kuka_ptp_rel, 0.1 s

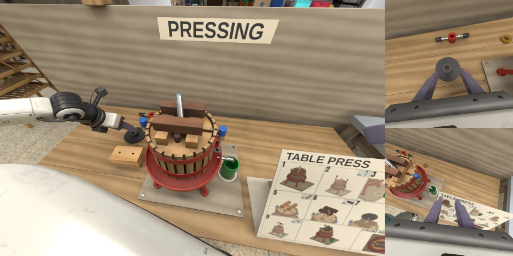R joints 134 60 -80 128 -65 92 50, 350 -176 400, 45 21 -87, 42 -91 0, 38. L joints 61 104 -80 128 -120 50 51, 393 468 95, 49 11 -87, 23 -97 0, 68. Torso joints 260. Base. Camera 144 31 529, 63 27 -73, 39 -92 0

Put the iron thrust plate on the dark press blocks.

L: PTP_REL {A1 -0.08, A2 -0.17, A3 -0.09, A4 -0.04, A5 -0.26, A6 -0.03, A7 0.23}
